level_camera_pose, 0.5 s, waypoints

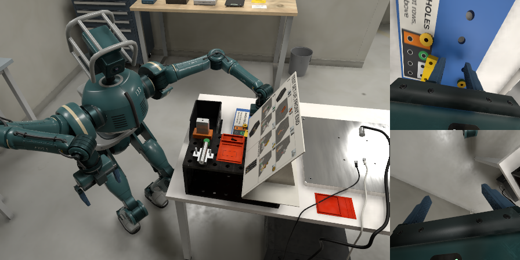R -340 754 533, 0 100 0, 68 0 73, 110. L 291 950 1047, 0 100 1, 99 0 -17, 40. Base. Camera 1022, -3 68 73, 100 4 0
R415689383500600500568500573110 L573737512500600501599500483040 B500500500

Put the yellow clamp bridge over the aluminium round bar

L561735509500600501595500470040
